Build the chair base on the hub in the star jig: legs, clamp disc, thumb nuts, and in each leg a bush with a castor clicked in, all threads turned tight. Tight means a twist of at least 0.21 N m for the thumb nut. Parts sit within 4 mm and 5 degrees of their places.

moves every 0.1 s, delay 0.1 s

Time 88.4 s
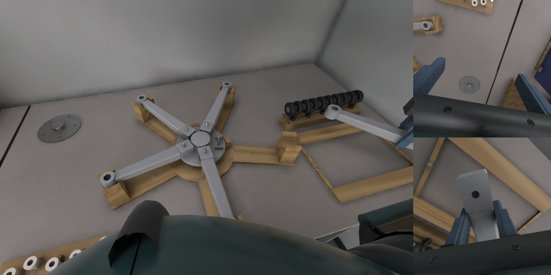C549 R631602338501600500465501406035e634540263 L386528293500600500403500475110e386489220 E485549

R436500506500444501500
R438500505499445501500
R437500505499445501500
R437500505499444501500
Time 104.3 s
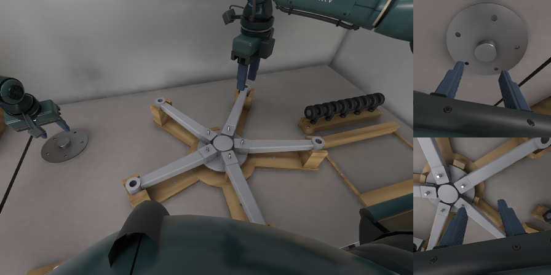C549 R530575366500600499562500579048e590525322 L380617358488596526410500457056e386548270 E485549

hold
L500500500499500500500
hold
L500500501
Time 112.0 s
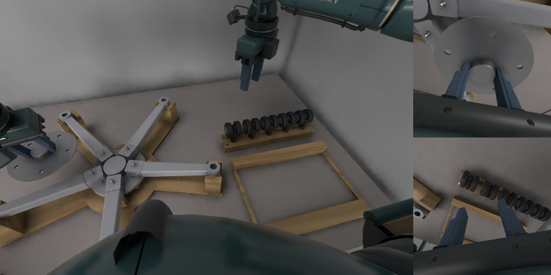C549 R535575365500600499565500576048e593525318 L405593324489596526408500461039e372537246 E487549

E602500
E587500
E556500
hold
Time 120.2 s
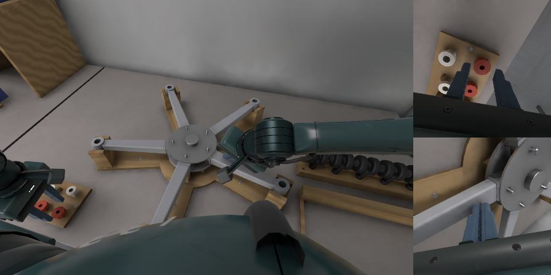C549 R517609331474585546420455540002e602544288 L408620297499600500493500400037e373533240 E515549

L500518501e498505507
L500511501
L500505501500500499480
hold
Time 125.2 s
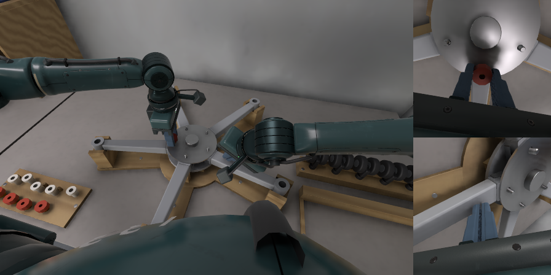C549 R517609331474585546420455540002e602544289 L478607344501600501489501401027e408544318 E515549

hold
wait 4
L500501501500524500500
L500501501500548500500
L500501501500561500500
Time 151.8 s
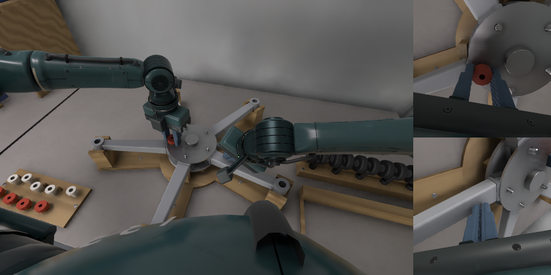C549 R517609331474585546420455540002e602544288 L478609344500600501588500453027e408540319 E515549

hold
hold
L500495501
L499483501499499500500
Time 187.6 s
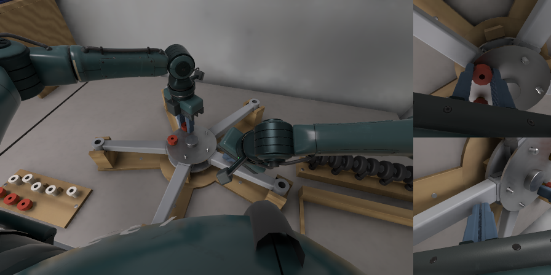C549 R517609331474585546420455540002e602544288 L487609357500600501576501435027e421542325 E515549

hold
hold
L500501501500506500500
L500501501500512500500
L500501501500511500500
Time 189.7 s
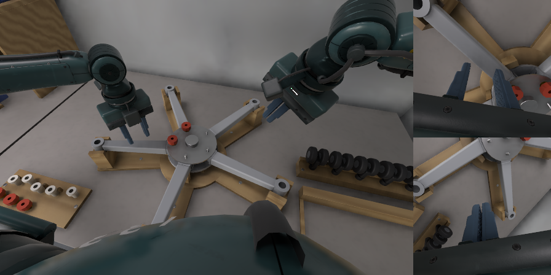C549 R540573332481593531441464572003e615525276 L453602339501600501575499566037e389538301 E515549

R560502504485526500500e514499483 L457501478499446500500
R560502504486526499500e511496485 L457501478499446501500
R559501504487527498500 L457501478499446501500
R559501504487527497500 L457502477499446500500
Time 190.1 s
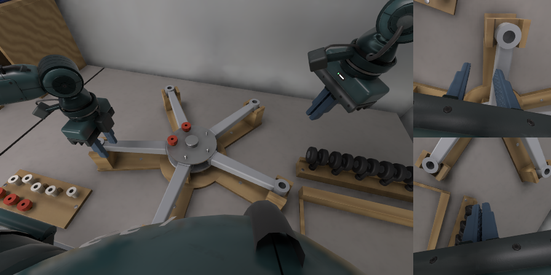C549 R565574333489598516474482595003e622525269 L435603330500600501507499600037e378538282 E515549

R555501503489525496500 L457501478500446500500
R549502503491522496500 L457501478500446500500e490500451
R536505502493516497500 L456501478499446500500e494501451
R520508501496509498500 L457501478499447500500e497501454
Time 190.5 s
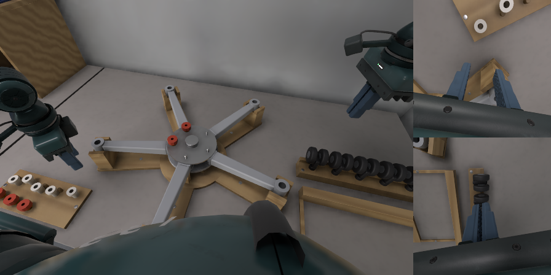C549 R588574335496600502509498600003e623525266 L417603321500600501435499576037e372537260 E515549

R508507501498504498500 L456502478499446500500e501499457
L457502478500446501500e503500458
L457504478500446501500e504500461
L458508478500447500500e506501466
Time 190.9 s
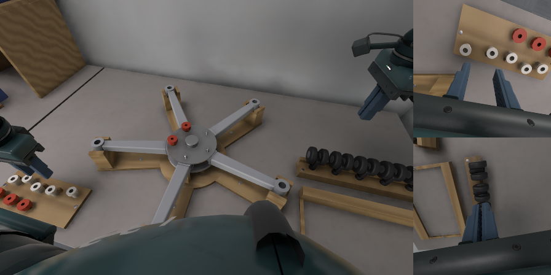C549 R594576335498600498518502598003e623525266 L399604311499600501400499508037e372537242 E515549

L462521481500453500500e505501476
L470533485500463500500e503502488
Re500500500 L483534491499479501500e501503498
L493526496500491501500
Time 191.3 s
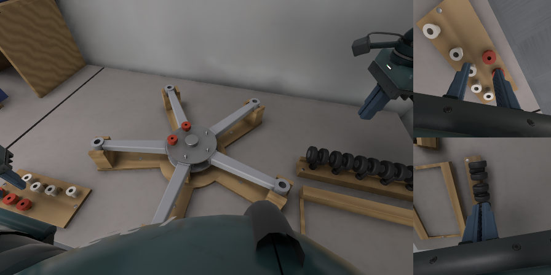C549 R593576335498600498517502598003e623525266 L384611303499600500416499445037e375537231 E515549

L499515500
L500506500500500500500
hold
hold
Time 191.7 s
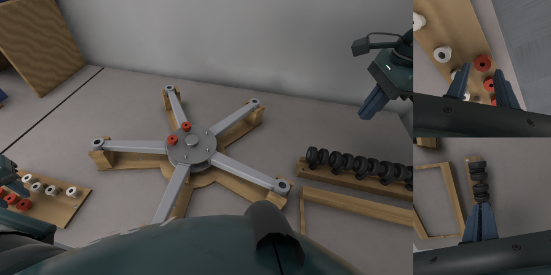C549 R593576335498600498517502598003e623525266 L382619302498600500421499439037e374538232 E515549

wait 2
L500499499
L501499499
L501499499
hold
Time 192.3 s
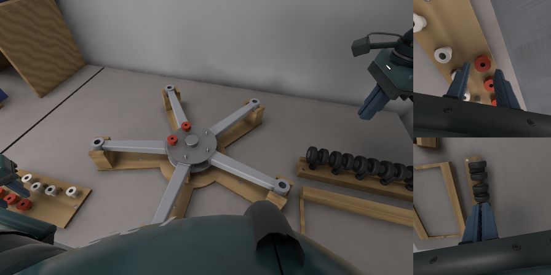C549 R593576335498600498517502598003e623525266 L382618302499600500421499439037e374538232 E515549

hold
hold
L499502499500490500500
L499505499500481500500
L500512499500481500500
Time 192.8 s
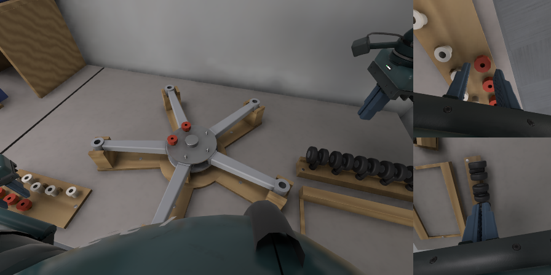C549 R593576335498600498517502598003e623525266 L382619302499600500426499432037e374538232 E515549

L500517500500486500500
L500519500500493500500e499506505
L500517500
L500511500
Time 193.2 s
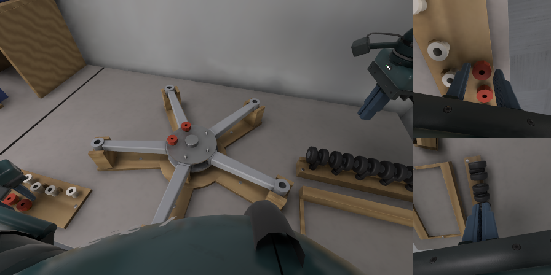C549 R593576335498600498517502598003e623525266 L382626302499600499439499421037e374539234 E515549

R500501500 L500504500500500500480
L500501500
hold
hold
hold
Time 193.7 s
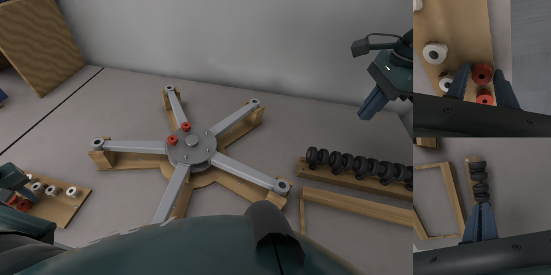C549 R593576335498600498517502598003e623525266 L382628302499600499439499421037e374540235 E515549

hold
hold
hold
hold
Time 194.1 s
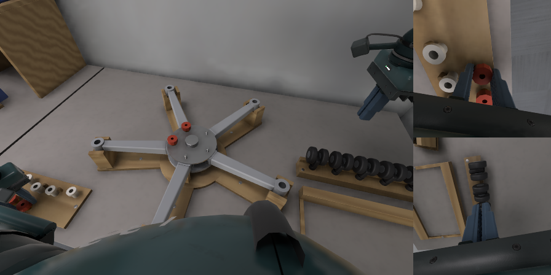C549 R593576335498600498517502598003e623525266 L382628302499600499439499421027e374540235 E515549

hold
L500487500
L501472500
L504457502
L510449505500499500500e502497490
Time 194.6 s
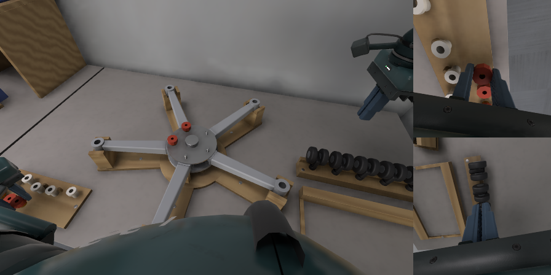C549 R593576335498600498517502598003e623525266 L382620302499600500439499421027e374539233 E515549

L523453511500498500500e499500502
L537462518500497499500e495502518
L548478524499497499500e492502536
L553491526499496500500e492502548
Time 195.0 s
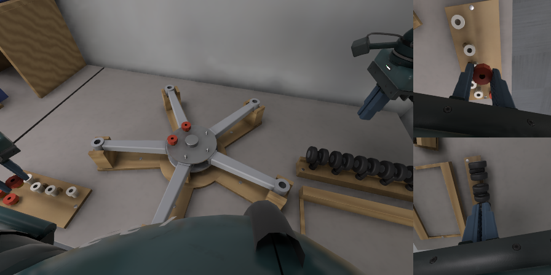C549 R593576335498600498517502598003e623525267 L393602307499600500442499419027e374538234 E515549

L557498527500496500500
L557501525500495499500
L557500523500495499500
L557500521500496499500
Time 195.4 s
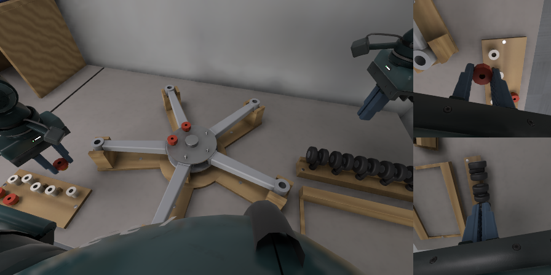C549 R593576335498600498517502598003e623525266 L417601318499600499447499415027e372538256 E515549

L559500519501496500500
L560500517501495500500
L560500514500495500500
L560500512500496499500e532497559
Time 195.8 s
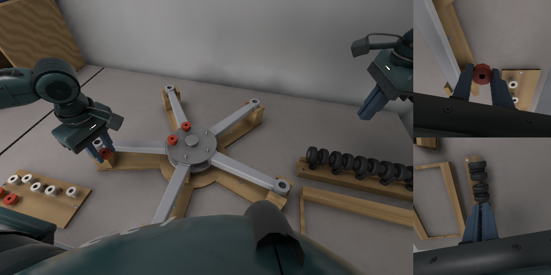C549 R593576335498600498517502598003e623525266 L441601326498600500452499412027e378538282 E515549

L561500510500496499500e538496557
L561500510500496499500e543496552
L560500509500495500500e546499547
L561499510501495500500e550500543
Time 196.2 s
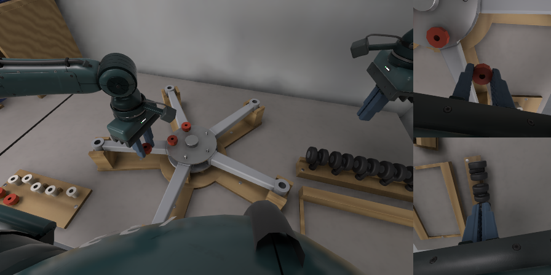C549 R593577335498600498517502598003e623526266 L466602330499600500457499410027e393537306 E515549

L561500509501496500500e554501538
L561500509500496499500e555501532
L557500509500496499500e553501525
L550501508501497499500e547501519
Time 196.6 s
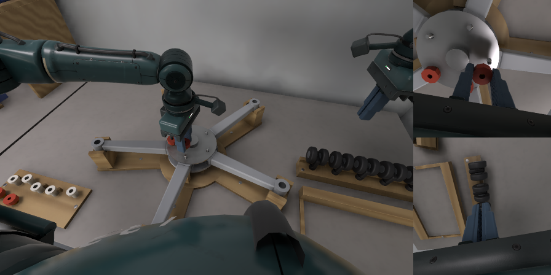C549 R593576335498600498517502598003e623525266 L491601334499600500464499407027e415537322 E515549

L534507505501498499500
L517511502
L505509501
L501503501500500500500
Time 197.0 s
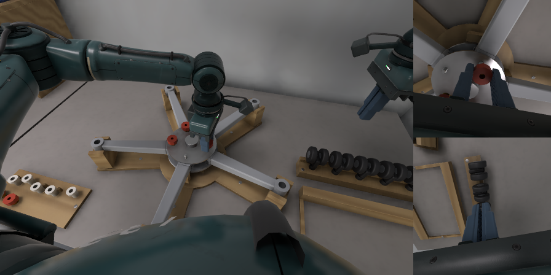C549 R593576335498600498517502598003e623525266 L504604336499600501466500406027e430539327 E515549

hold
hold
hold
L499501500
L499502500
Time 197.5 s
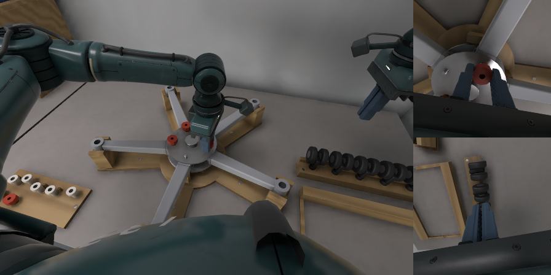C549 R593576335498600498517502598003e623525266 L504605336499600500466500406027e430539327 E515549

L500503500
L500503500
L500504500
L500505500
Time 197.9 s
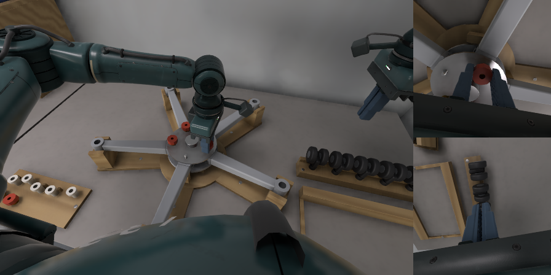C549 R593576335498600498517502598003e623525266 L504606336499600500466500406027e430540327 E515549

L500506500
L500506500
L500505500
L500500500
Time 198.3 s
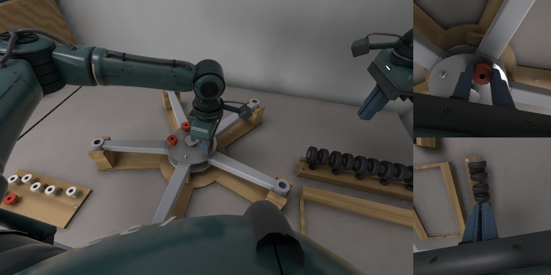C549 R593576335498600498517502598003e623525267 L504608336499600501466500406027e430541327 E515549

hold
hold
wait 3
L500500500500524500500
L500500500500549500500
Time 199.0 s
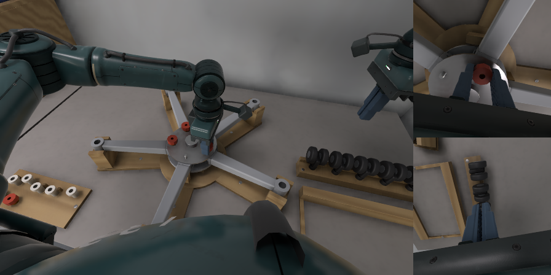C549 R593576335498600498517502598003e623525266 L504608336499600500464500407027e430541327 E515549

L500500500500560500500e499498500
L500500500500561500500
L500500500499561500500e499497500
L500500500499562500500
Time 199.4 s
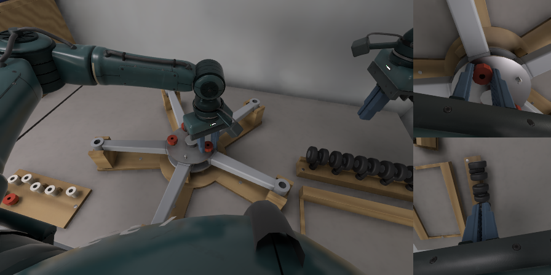C549 R593576335498600498517502598003e623525266 L504608336499600501406499465027e430540327 E515549

L500500500500561500500e499497500
L499500500499561500500
L499500500499561500500e499497500
L499500500499561500500
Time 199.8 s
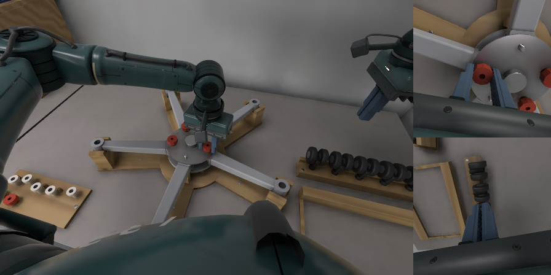C549 R593577335498600498517502598003e623525266 L504608336499600501413499550027e431540327 E515549

L499500500499561500500
L499500500499561500500e500498500
L499500500499561500500
L499500500499561500500
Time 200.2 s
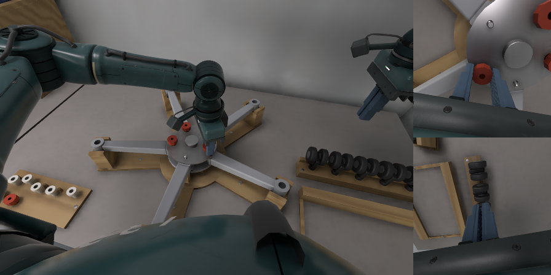C549 R593577335498600498517502598003e623526266 L504609336499600501482499598027e431540328 E515549

L499500500499561500500e502497501
L499500500499560500500
L499500500499561501500
L499500500499561501500e501497501
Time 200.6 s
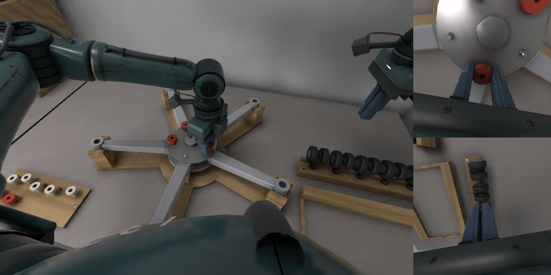C549 R593576335498600498517502598003e623525266 L504607336499600501564500577027e431537328 E515549

L499500500499561500500
L499500500500561501500
L499500501500561501500
L500500501500561500500e501498501
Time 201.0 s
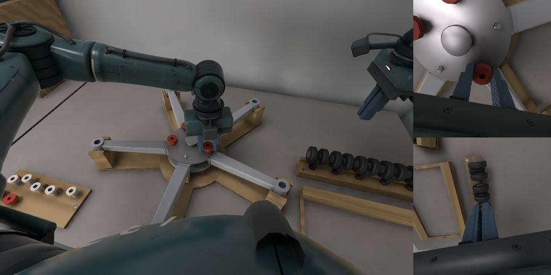C549 R593576335498600498517502598003e623525266 L504608336499600501600501501027e431538328 E515549

L500500500500561500500
L500500500500561500500
L500500500500561500500e501498501
L500500500500553500500
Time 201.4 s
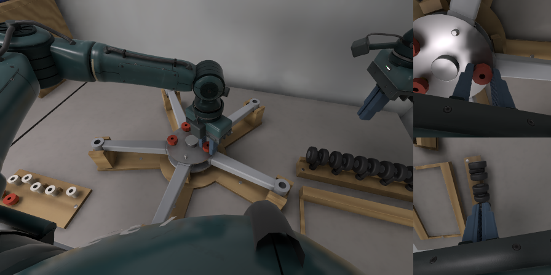C549 R593576335498600498517502598003e623525266 L504608336499600500565501424027e431538328 E515549

L500500500500512500500
L500500500500468500510e501500501
L500500500500443500500
L500500500500437500500
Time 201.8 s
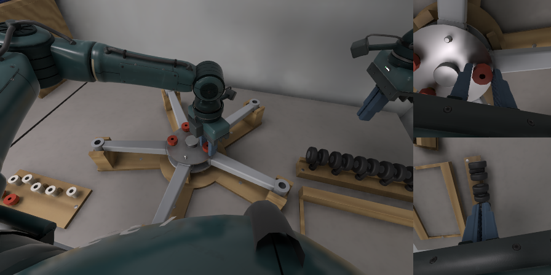C549 R593577335498600498517502598003e623526266 L504608336499600500566501425035e431538328 E515549

L500500500500437501500e500500501
L500500500500437501500
L500500500500437500500
L500500500501437500500e499500500
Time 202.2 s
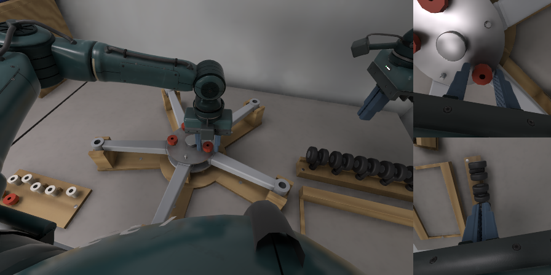C549 R593576335498600498517502598003e623525266 L504608336499600500600501504037e431538328 E515549

L500500500500436501500
L501500500500438500500
L500501500500437500500e499500500
L499500500500438500500
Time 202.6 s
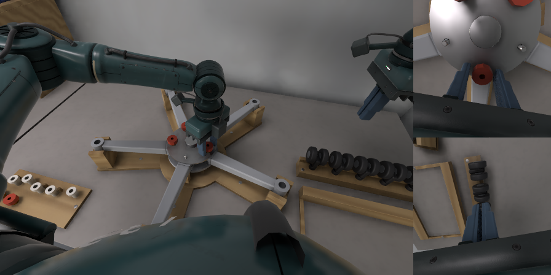C549 R593576335498600498517502598003e623525266 L504608336499600500559500581037e431539328 E515549

L500499500500437500500
L500500500500437501500
L500500500500436501500e500502500
L500500500500437500500
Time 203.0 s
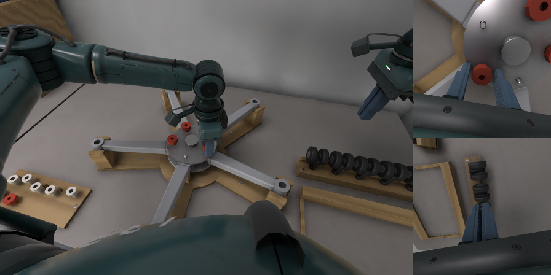C549 R593576335498600498517502598003e623525266 L504608336499600500474500596037e431539328 E515549

L500500500501438500500e500500500
L500501500500438500500
L501500500500438500500
L500500500500437500500e500500500
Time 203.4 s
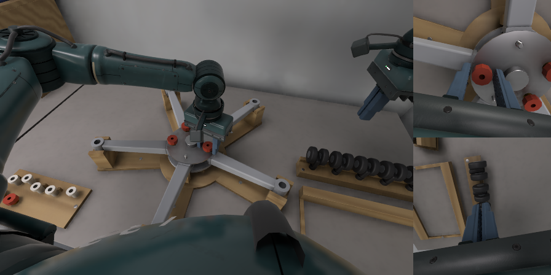C549 R593576335498600498517502598003e623525266 L504608336499600500408499540037e431540327 E515549

L500500500500437500500
L500500500500436500500
L500500500500437500500
L500500500501438500500e500500500
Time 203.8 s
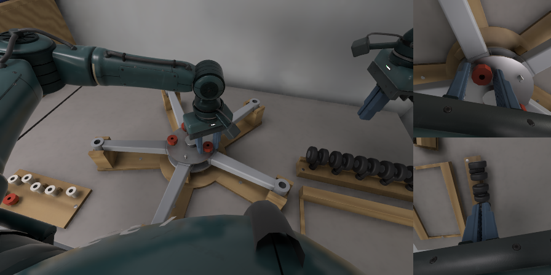C549 R593576335498600498517502598003e623525266 L504608336499600500412499453037e430541327 E515549

L500500500501438500500
L500500500500445500484
L500500500499487500500
L500500500500532500500e500498500
